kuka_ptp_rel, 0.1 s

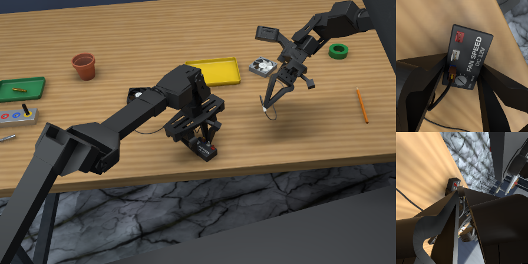R joints 24 28 92 56 72 -59, 407 -136 922, -32 72 -61, -73 23 65, 7. L joints 49 59 40 5 82 75, 424 17 812, -8 -5 -100, -45 89 0, 34. Camera -244 165 1567, 68 -15 -72, -27 -96 -5

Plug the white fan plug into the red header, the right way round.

R: PTP_REL {A1 0.44, A2 1.31, A3 -2.55, A4 -1.24, A5 2.08, A6 -6.07}
R: GRIP(0.0)
L: PTP_REL {A1 0.72, A2 0.06, A3 -0.86, A4 0.09, A5 0.00, A6 4.51}
L: GRIP(23.8)
